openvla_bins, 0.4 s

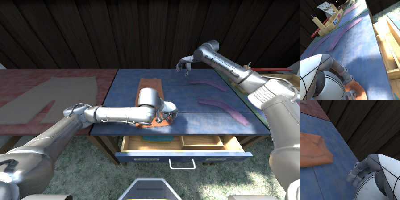R 237 -201 745, -3 67 74, -57 -62 54, 49, tips 13 18 134, 25 83 135, 6 84 135, -11 84 131. L 105 113 572, 3 69 72, -91 32 -27, 0, tips 18 -48 130, 25 -63 134, 7 -64 134, -11 -63 132. Base. Head 0 45. Camera 1301, 0 -70 -71

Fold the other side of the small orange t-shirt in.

128 128 128 128 128 128 121 128 128 128 128 128 128 128 128 128 128 128 128 126 128 127 128 128 128 0 129 121 123 127 133 126 128 131 127 128 130 128 128 128 128 128 128
